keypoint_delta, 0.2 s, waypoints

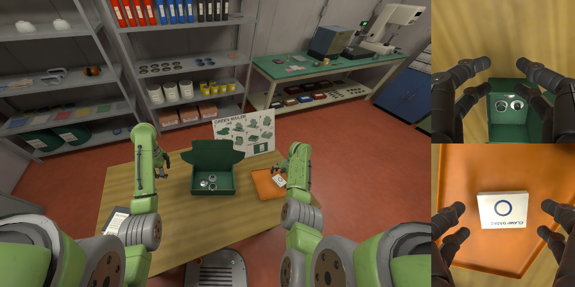R 384 769 398, 0 100 -1, 50 0 -86, 89, tips 18 -52 147, 18 53 147, -18 53 147, -18 -53 147. L -254 617 357, -1 100 0, -1 0 100, 29, tips 18 23 147, 18 -22 147, -18 -22 147, -18 22 146. Base. Camera 817, 0 76 65, 100 0 0

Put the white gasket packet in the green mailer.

R498520500497498505503500499t500500500i500500500m500500500r500500500 L500500500500500504500500495t500500500i500501500m500501500r500500500 B500500500
